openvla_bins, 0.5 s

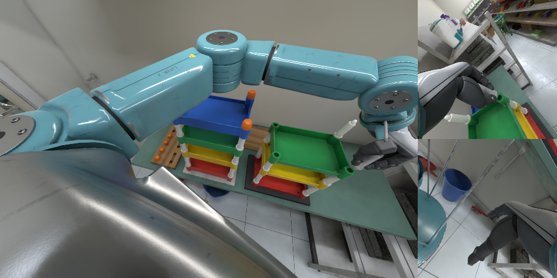R 232 627 604, 6 59 80, 27 -78 56, 96, tips 15 -12 123, 21 106 124, 4 106 125. L 395 61 354, 4 61 79, -98 -14 15, 10, tips 15 -33 124, 22 -58 125, 4 -58 125. Base. Head 38 53. Camera 1460, 0 -60 -80

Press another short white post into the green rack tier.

128 128 128 128 128 128 255 128 128 128 128 128 128 128 128 128 126 136 135 132 126 130 0 128 128 128 128 128 128 128 128 128 128 128 128 128 128
